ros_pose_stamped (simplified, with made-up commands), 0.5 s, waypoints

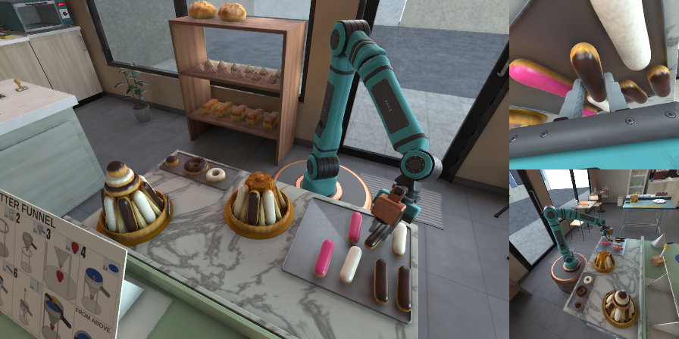R 563 272 820, 46 -19 -87, 38 93 0, 30. Camera 1161 155 1444, -70 -35 -62, -44 90 0
pose: {position: {x: 0.5629, y: 0.2718, z: 0.8199}, orientation: {x: 0.185, y: 0.948, z: -0.051, w: 0.253}}
gripper: {position: 0.0303}

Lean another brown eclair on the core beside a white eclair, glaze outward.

pose: {position: {x: 0.5616, y: 0.2076, z: 0.8895}, orientation: {x: -0.049, y: 0.964, z: -0.187, w: 0.183}}
gripper: {position: 0.0286}
